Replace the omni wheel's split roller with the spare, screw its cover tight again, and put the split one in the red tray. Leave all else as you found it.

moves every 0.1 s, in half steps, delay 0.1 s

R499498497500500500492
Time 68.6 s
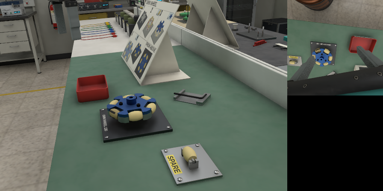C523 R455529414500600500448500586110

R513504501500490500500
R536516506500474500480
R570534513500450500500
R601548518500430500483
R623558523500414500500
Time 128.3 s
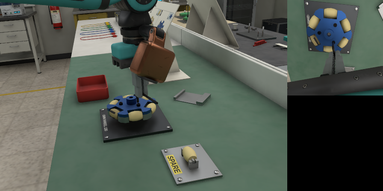C523 R498563394501600500591499541004

R482500498500588500500
R488500499500560500500
R492502501500534500500
R498506498500510502500
R498508498500496500500
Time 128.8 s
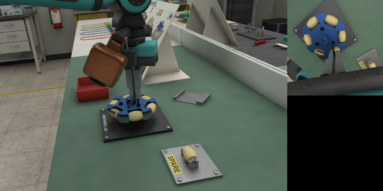C523 R494564393500600500598500479004

R500506498502492500500
hold
hold
hold
R508498499500454500500
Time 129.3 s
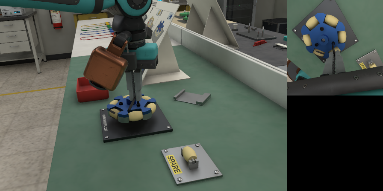C523 R495565393500600501598500481004

R516498499500410500500
R522498501500378500500
R522498507500372498500
R522498512500368498500
R518498517499366497500
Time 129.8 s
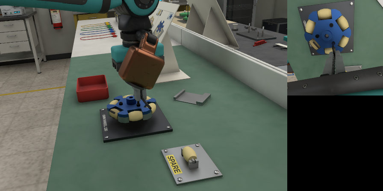C523 R497565394499600501595501533004

R515498521501364498500
R510498523501362499500
R503498526502362499500
R498498526501362497500
R492498525502362498500
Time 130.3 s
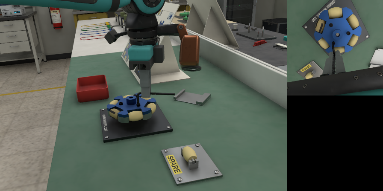C523 R501565398499600499510501599004

R487498523502362500500
R483498520502362501500
R478498517502362501500
R475498512501362501500
R473498507501362502500
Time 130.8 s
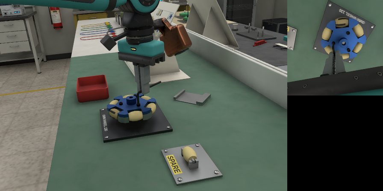C523 R499565403501600500418501558004

R472498501501364502500
R473498495500366502500
R474498492500368502500
R476498487500368502500
R478498481500368500500
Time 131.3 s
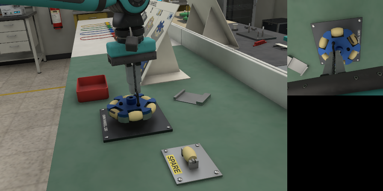C523 R493565404501600500409501459004

R482498480499370502500
R487498477499370501500
R492498475498370501500
R497498474498368501500
R500498476498382500500
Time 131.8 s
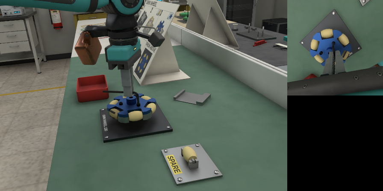C523 R490565400500600501485501401004

R503498484498422500500
hold
R499498496500490500500
hold
hold
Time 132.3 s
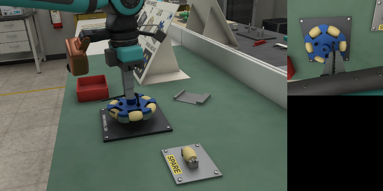C523 R490565397500600500538500408004

hold
R497490503498516499500
R496484505498536499500
R496484511500570500500
R496490518500598500500
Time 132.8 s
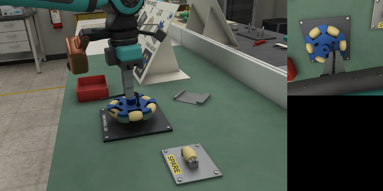C523 R490564397500600500531500405004

R500496522502620500500
R505498524500628500500
R509496521502632500500
R513496519500632500500
R517496516502634499500
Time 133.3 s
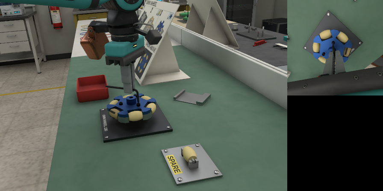C523 R491563402499600500448499415004

R519498512500634500500
R521498508501634498500
R523498501500636500500
R526498495500638500500
R524498490500638500500
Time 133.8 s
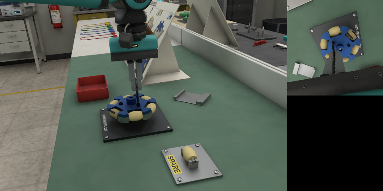C523 R495563404499600500400499500004

R522498487498640498500
R519496483497640499500
R513496478499640498500
R510498474500640500500
R502498471500640500500
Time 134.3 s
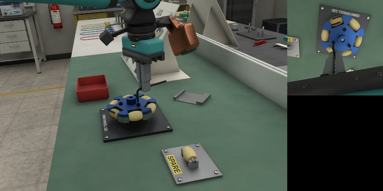C523 R500563402499600500452500587004

R498498472498638499500
R494498475498636500500
R489496477498634500500
R484496478500634500500
R480498482500632500500
